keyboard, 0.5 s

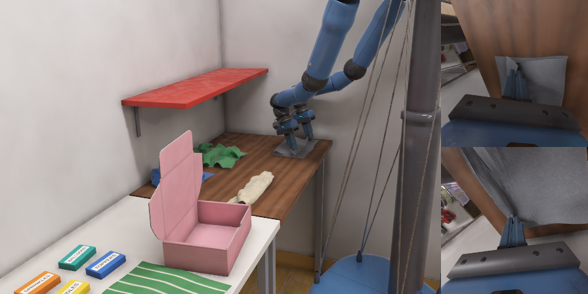R 417 604 1994, 28 95 -17, -67 32 67, 2. L 306 605 1819, 28 95 -16, -67 31 68, 2. Base. Camera 642, -1 31 95, 100 5 0

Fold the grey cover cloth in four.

R> d1 f4 s1 i4 e14 z2 L> d1 f3 i4 e14 x1
